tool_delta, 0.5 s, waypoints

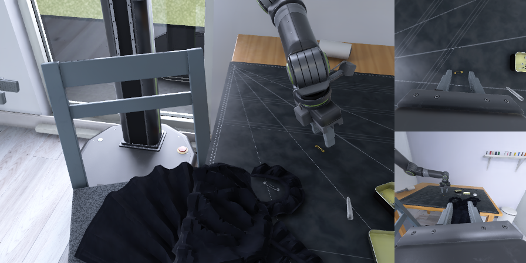R -333 354 539, 99 8 -9, -8 -14 -99, 36. L 290 553 660, 37 92 14, 34 0 -94, 41. Camera 607, 0 64 77, 100 0 0

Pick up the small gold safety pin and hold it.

R500500500 L501497513510505478500
